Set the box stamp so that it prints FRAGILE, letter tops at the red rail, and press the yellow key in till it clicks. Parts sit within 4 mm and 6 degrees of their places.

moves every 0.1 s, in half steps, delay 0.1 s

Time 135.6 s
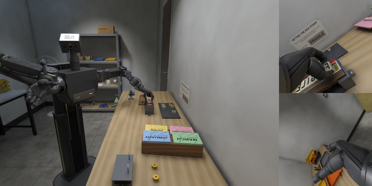C517 R410539381577499437442538428080t513490603i518589604m503590605r489590602l476588586e320514426 L518612558517597485402517499026t513480604i520442605m505441605r492464547l482465543e452561631

L506508500500500523500
L508506500501500527500t501492499i500504500
L506504500500500523500
L503502503
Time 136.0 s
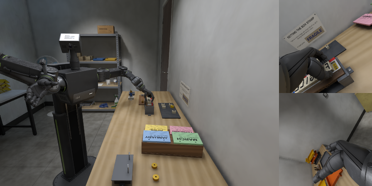C517 R410539381577499437442538428080t513490603i518589604m503590605r489590602l476588586e320514426 L518614559507599485400507499026t513480604i520442605m505441605r492464547l482465543e454560630

Lt500493499i500503499
L498500507499500504500t500495499m500503499r500500501l501500501
Lt500496499i500502499m500502499r500500502l501501502
Lt500497500i500501500m500501500r500501503
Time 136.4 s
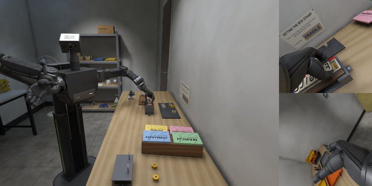C517 R410539381577499437442538428080t513490603i518589604m503590605r489590602l476588586e320514427 L518614559501599485400500499026t513481605i520442605m505442605r492464547l482465543e455560630

L499498502500500500500t500498500r500501503l500501503
Lt500496499i499502500
hold
Lt500497499r500500501
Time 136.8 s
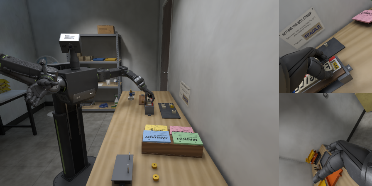C517 R410539381577499437442538428080t513490603i518589604m503590605r489590602l476588586e320514427 L518614559500599485400500499028t513481605i520441606m505441605r492465551l482466546e455560630

Li500501500r500500501
Lt500498500
L498500501t500499500m500501500
Lt500501500i500499500m500499500r500500499
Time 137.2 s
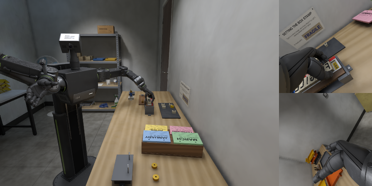C517 R410539381577499437442538428080t513490603i518589604m503590605r489590602l476588586e320514427 L518614559500599485400500499028t513481605i520441606m505441605r492466552l482466547e455560630

Lt500501500m500498500
Lt500502500i500497500m500497500
L498492501t500502500i500497500m500497500
L498480501t500499500i499500500m500501500r500500501l500500501
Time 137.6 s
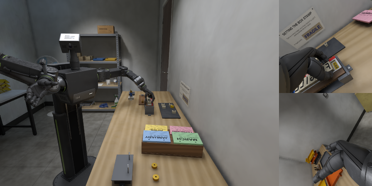C517 R410539381577499437442538428080t513490603i518589604m503590605r489590602l476588586e320514427 L518614559500599485400500499031t513483605i520439606m505439605r492466551l482466547e455560630

L500462500i500502500r500500502
L503450503500498500500t499498500l500501502
L518454512498490499500r500500502l501501502
L535468521498480499500r500500502
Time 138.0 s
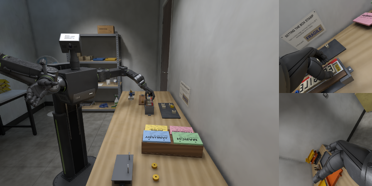C517 R410539381577499437442538428080t513490603i518589604m503590605r489590602l476588586e320514426 L519609559500599485400500498029t513482605i520440606m505440605r492466553l482467548e454560630

L559482531495470497500
L576494541493462496500l500500501
L587502548493456496500r500501501
L592510551492452494500
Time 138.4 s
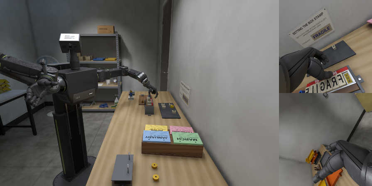C517 R410539381577499437442538428080t513490603i518589604m503590605r489590602l476588586e320514426 L528606564504598482402500482029t512482605i520440606m505440605r492466555l482468550e456560629

L594522552492450494500
L594532552492450494500
L597540553492448494500
L597542553492448494500
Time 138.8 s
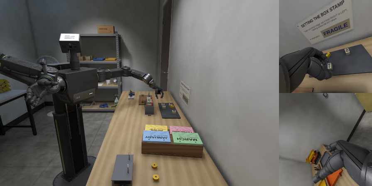C517 R410539381577499437442538428080t513490603i518589604m503590605r489590602l476588586e320514427 L543610572511597480410501457029t512482605i520440606m505440605r492467555l482467550e461560625

L597544553492450494500
L594544552492450494500
L587546548492454494500e552512441
L577546542494458493500
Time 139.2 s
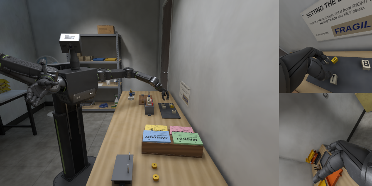C517 R410539381577499437442538428080t513490603i518589604m503590605r489590602l476588586e320514427 L559616581518596479424500435029t512482605i520440606m505440605r492467555l482467550e469562618

L557542531496470495500
L535536521499480496500
L518526512
L506518505
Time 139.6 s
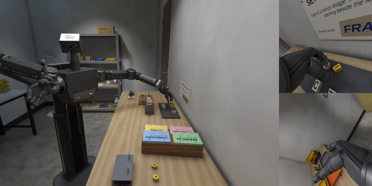C517 R410539381577499437442538428080t513490603i518589604m503590605r489590602l476588586e320514427 L568623585523595480436500423029t512482605i520440606m505440605r492467555l482467550e475564610

hold
hold
hold
hold
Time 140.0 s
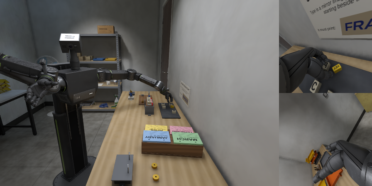C517 R410539381577499437442538428080t513490603i518589604m503590605r489590602l476588586e320514427 L568625586524595481437500423029t512482605i520440606m505440605r492467555l482467550e476565609

hold
L506504492
L515514485
L523532479
L525544478t500497500i500504500m500503500
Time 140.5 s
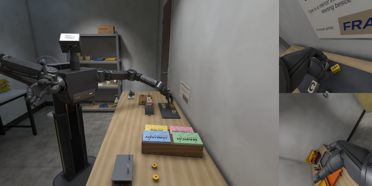C517 R410539381577499437442538428080t513490603i518589604m503590605r489590602l476588586e320514427 L570626585524595480437500423029t512482605i520440606m505440605r492467555l482467550e477565607

L518544482t500495500i500507500m500505500
L508534491500500500500t500494500m500505500
L501518498t500495500i500505500m500505500
L498508501t500495500m500504500
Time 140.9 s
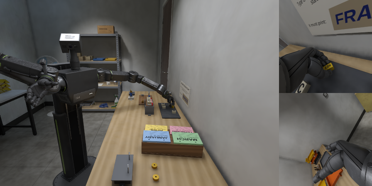C517 R410539381577499437442538428080t513490603i518589604m503590605r489590602l476588586e320514427 L573633582524595480437500423018t513477605i520447606m505445605r492467555l482467550e480569601

Lt501494499i499505499m500504499
Lt501488497i499508498m500506498r500500498l501500498
Lt500493497i499506498m500503498
Lt500494498m500503499r500500497
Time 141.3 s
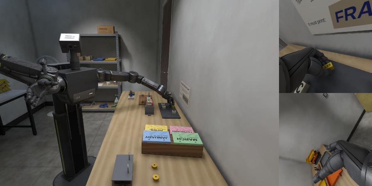C517 R410539381577499437442538428080t513490603i518589604m503590605r489590602l476588586e320514427 L573634582524595480437500423012t513473605i520449606m505448605r492467554l482467549e480569601

L498492501t500496499i499504499m500502500l500500498
L498484501r500500498
L498468501t501494499m500502499
L498456501t501495499r500499499l500499499
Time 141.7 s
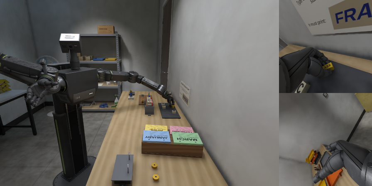C517 R410539381577499437442538428080t513490603i518589604m503590605r489590602l476588586e320514427 L573633582524595480437500423013t512474604i520450606m506449605r492467552l482467547e480569601

L498456501i500503499
L498464501t501496499m500501500
L498478501t501497499i500502499
Lt501498500r500500501l500500501
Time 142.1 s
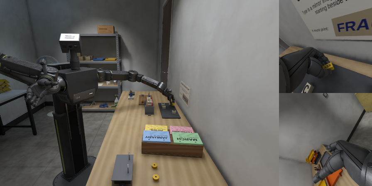C517 R410539381577499437442538428080t513490603i518589604m503590605r489590602l476588586e320514427 L573627582524595480437500423013t512474605i520450606m506448605r492466551l482466546e480567603

hold
Lr500500502l500500502
hold
Li500501500m499500500
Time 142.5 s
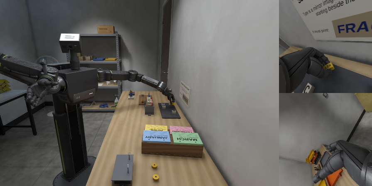C517 R410539381577499437442538428080t513490603i518589604m503590605r489590602l476588586e320514427 L573626582524595480437500423013t513475605i520450605m506449605r492466553l482467548e480567603

Lt501498499
L498498501500502500500r500500501
L498498501500506500500
L498498499500518500500t500498500l500501501
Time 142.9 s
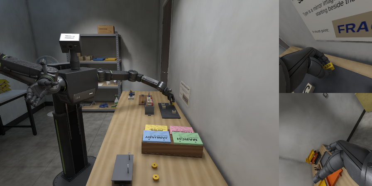C517 R410539381577499437442538428080t513490603i518589604m503590605r489590602l476588586e320514427 L573626582524595480436500423014t513475605i521449606m505448605r492466554l482466548e480567603

L499498498501528502500t500496499i499502499m500501499
L499498498501540502500t500495499i499503499m500502499r500500499l500500499e494490514
L499500498502546501500t500496499
L499504498502550501500t501495499
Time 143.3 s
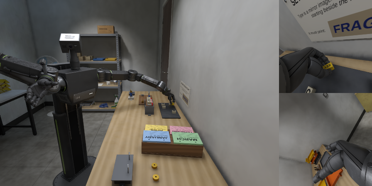C517 R410539381577499437442538428080t513490603i518589604m503590605r489590602l476588586e320514427 L573626582519595477425500434013t513475605i520450605m505449605r492466554l482467548e479566605

L499508498502552501500r499500499
L499510498502552501500r499500498l500500499
L499510496501552502500
L501512496500552500500t500496499
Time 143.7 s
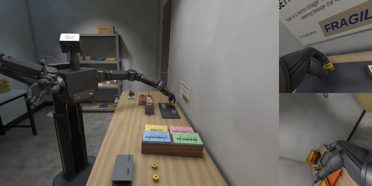C517 R410539381577499437442538428080t513490603i518589604m503590605r489590602l476588586e320514427 L573628581511596474410499457013t513474605i520450605m505449605r491466552l482467547e477566606

L501512496500552500500
L501512498502548499500l501500500
L499512498502542499500r500500501
L499512498502532499500
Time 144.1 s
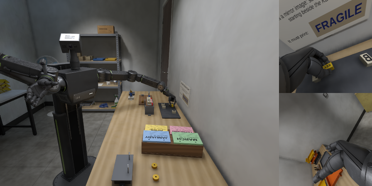C517 R410539381577499437442538428080t513490603i518589604m503590605r489590602l476588586e320514427 L573630580503596473402498483013t512474605i520450605m505449605r491466551l482467547e478568606

L498514499502522499500
L498512499
L498512499
hold
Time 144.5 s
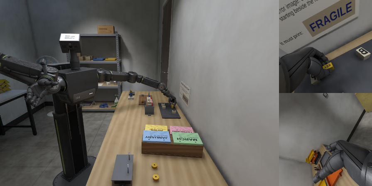C517 R410539381577499437442538428080t513490603i518589604m503590605r489590602l476588586e320514427 L573632580500596473400499495013t512474605i520450605m505449605r491466552l482467547e478570604

L498504501i500502500
hold
Lm500501500
Lt501497499l500500501
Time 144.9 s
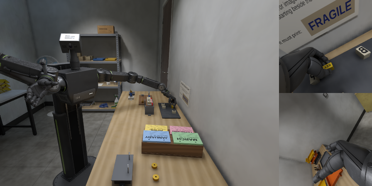C517 R410539381577499437442538428080t513490603i518589604m503590605r489590602l476588586e320514427 L573633580500596473400499495013t512474605i520449606m505449605r491466552l482467547e479571604

hold
Lt501498499r500500501
Lt500498500m500501500
Lt500498500i500501500
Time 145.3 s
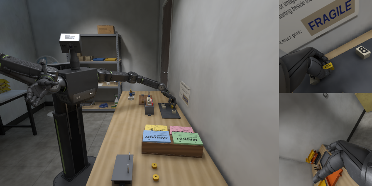C517 R410539381577499437442538428080t513490603i518589604m503590605r489590602l476588586e320514427 L573633580500596473400499495013t513475604i520450606m505448605r491466553l482467548e479571603

L498500501t500499500
Lt500500499i500499500m500499500r500500499
Lt500501500i500498500m500498500
L498498499t500499500i500501500m500500499
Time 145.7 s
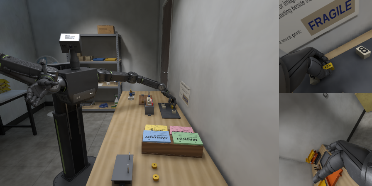C517 R410539381577499437442538428080t513490603i518589604m503590605r489590602l476588586e320514427 L573633580500596473400499495015t513476604i521449606m505448606r491466553l482467548e479571603

L498488499t501500500i500499500m500500499
L496476499500498500500t500503500i500496500m500497500
L496458501500492500500t500510500i499488499m500491500r500500501l500500501
L494446502500482500500t500514500i499485499m500486500r500500502
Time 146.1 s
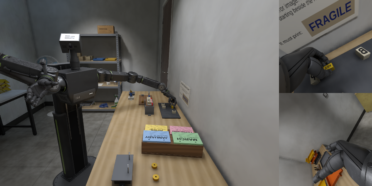C517 R410539381577499437442538428080t513490603i518589604m503590605r489590602l476588586e320514427 L573632580500596473400499494018t513477604i521446606m505446605r491466552l482467548e479570604

L494452500500472500500t500510500
L494466500499460498500t500505500i500494500r500500502l500500501
L492482500499454498500t500501500
L492490500499450498500
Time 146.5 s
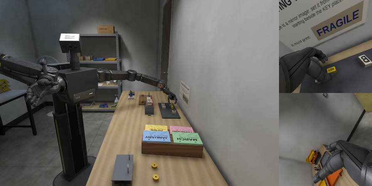C517 R410539381577499437442538428080t513490603i518589604m503590605r489590602l476588586e320514427 L573625580504596474402499479043t513488605i520433605m505433605r491466555l482467549e477567607

L492494500499448498500l501500501
L491496498499446498500e506488492
L491496498499446498500
L491498498499446498500
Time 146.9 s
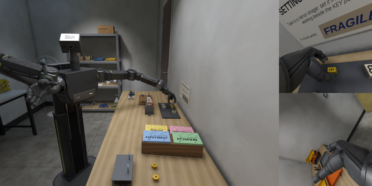C517 R410539381577499437442538428080t513490603i518589604m503590605r489590602l476588586e320514427 L572625580512596476412499453043t513488605i520433606m505433605r491466555l482467550e477565608

L492498500499448496500
L491498498499448498500
L491498498499448498500
L491498498499446498500
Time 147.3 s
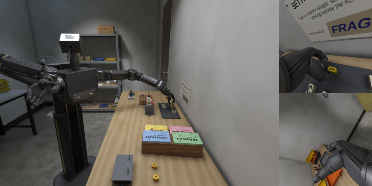C517 R410539381577499437442538428080t513490603i518589604m503590605r489590602l476588586e320514427 L571625580520596480429500430043t513488605i520433606m505433605r491466555l482467550e478564605

L491498498499446498500
L491498498499446498500
L491498498499448498500
L491498498499448498500
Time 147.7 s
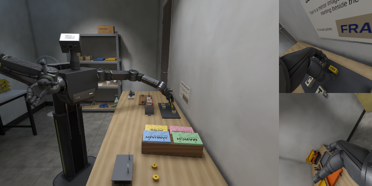C517 R410539381577499437442538428080t513490603i518589604m503590605r489590602l476588586e320514427 L570624580525596486452500412043t513488605i520433606m505433605r491466555l482467550e481565600

L491498498499448498500e523502450
L493500496499448498500e521494444
L493498498500450500500e520486440
L493498498502456499500
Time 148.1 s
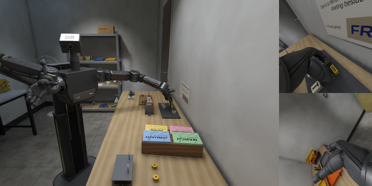C517 R410539381577499437442538428080t513490603i518589604m503590605r489590602l476588586e320514427 L569625580529595493478500402043t513488605i520433606m505433605r491466555l482467550e484566594

L496496499502466499500e515488450
L496496499502478499500
L496496501500488500500
hold
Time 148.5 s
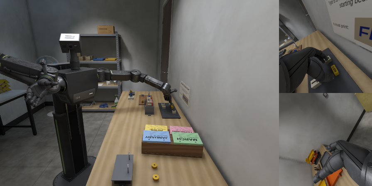C517 R410539381577499437442538428080t513490603i518589604m503590605r489590602l476588586e320514427 L569625580530595499496500400043t513488605i520433606m505433605r491466555l482467550e487564586

hold
hold
hold
L504506501499500498500
L512514499e506502471
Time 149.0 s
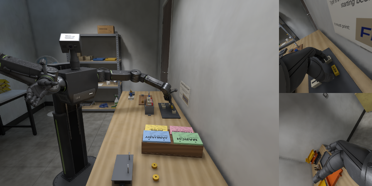C517 R410539381577499437442538428080t513490603i518589604m503590605r489590602l476588586e320514427 L569624580530595499498500400043t513488605i520433606m505433605r491466555l482467550e487563585

L518530499e508514456
L518542499501502498500t500497500i500503500m500502500e509524452
L514542498t500495500i500505500m500505500
L506534500t500495500i500505500
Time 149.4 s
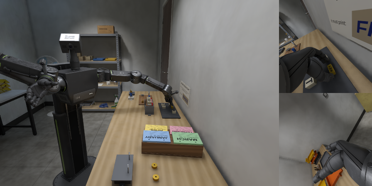C517 R410539381577499437442538428080t513490603i518589604m503590605r489590602l476588586e320514427 L572629580531595499497500400041t513487605i520434606m505434605r491466555l482467550e488565580

Lt500495500i500506500m500505500
Lt500496500m500505500
L498502501m500501500
Lt501486497i499507498m500506498r500500498l500500498
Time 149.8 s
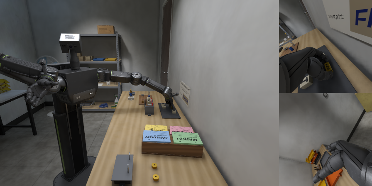C517 R410539381577499437442538428080t513490603i518589604m503590605r489590602l476588586e320514427 L572633580531595499497500400029t513482605i520440606m505440605r491466555l482467550e488568577

Lt501482495i499509497m500508497
L498498501t501485496i499508498m500507498r500500497
L498490501t501487497l501500498
L496480501t501488497r500500498
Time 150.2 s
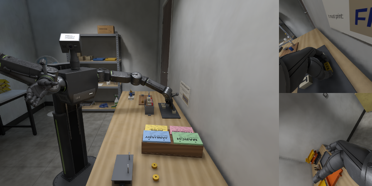C517 R410539381577499437442538428080t513490603i518589604m503590605r489590602l476588586e320514427 L572633580531595499497500400025t513479604i520441605m505441604r492466553l482467548e489568577

L496460501t501489498m500506499r500500498l501500498
L496446501t501490498i499506499m500505499r500500498l500500498
L498446501t501492498i500505499m500504499r500500498
L498456501t501493498i500504499m500503499r500500498l500500498
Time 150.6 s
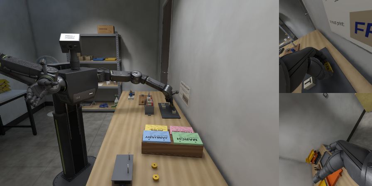C517 R410539381577499437442538428080t513490603i518589604m503590605r489590602l476588586e320514427 L572627580531595499497500400026t513480604i520442605m505441605r492466551l482467546e488565579

L498472501t500495499i500503500m500502500r500499498l500499498
Lm500501500r500499499l500499499
Lm500502499r500498500
Ll500500501
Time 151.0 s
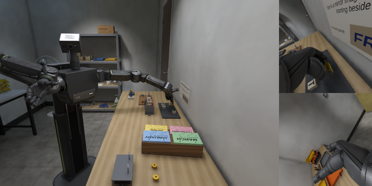C517 R410539381577499437442538428080t513490603i518589604m503590605r489590602l476588586e320514427 L572623580531595499497500400027t513481604i520442606m505441605r492466549l482466544e488563581

Lt501496499m500502499
Lr500500501
Li500502499m500501500l501500501
L496488501r500501501
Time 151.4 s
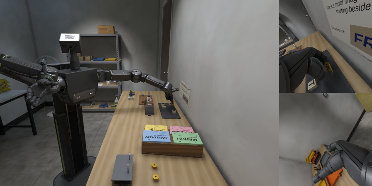C517 R410539381577499437442538428080t513490603i518589604m503590605r489590602l476588586e320514427 L572623580531595499497500400027t513481604i520442606m505441605r492465550l482466545e488563581

L496472499500502500500t500494499i499503499m500502499
Re501502498 L486440496500508500500t501492499i499505499m500504499e494454529
L476412490501516498500t501490498i499506499m500505499r500499498l500500499e485430550
L460396484501528498500t501489498l500500498e473412572
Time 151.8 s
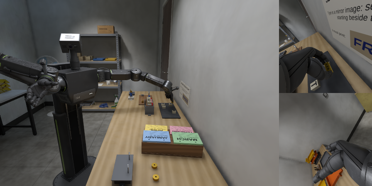C517 R410539381577499437442538428080t513490603i518589604m503590605r489590602l476588586e320514427 L572618579531595499495500400026t513480604i520442605m505441605r492465550l482466546e488560583

L446398480503540497500t501490498e462416586
L435424475503548497500t501491499i500505499m500503499r499499498e454436592
L430452472503552495500t501493499i500504499l500499499
L429478470503552495500t500494499i500503499m500502499l500499500
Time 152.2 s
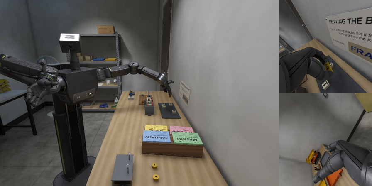C517 R410539381577498437442538428080t513490603i518589604m503590605r489590602l476588586e320514426 L564603576533594494474503403026t513480604i520442605m505441605r492464548l482466544e483547595

L431490470503554495500t500496499r500501501l500500501
L431496470503554495500t500497500i499502500m500501500r500501502l500501502
L430498468503554495500r500501503l500501502
L430498468505554494500t501495499
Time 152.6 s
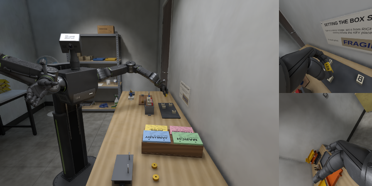C517 R410539381577499437442538428080t513490603i518589604m503590605r489590602l476588586e320514426 L554602571533594486448506415027t513481605i520442605m506441605r491465549l482466545e475547608

L430498468505554494500t501496499l501500501
L431498470505554494500t501497499r500500501l501500501
L431498470503554495500t500498499i500502499m500501499r500501502l501500501
L431498470503552495500t500498500l500501502
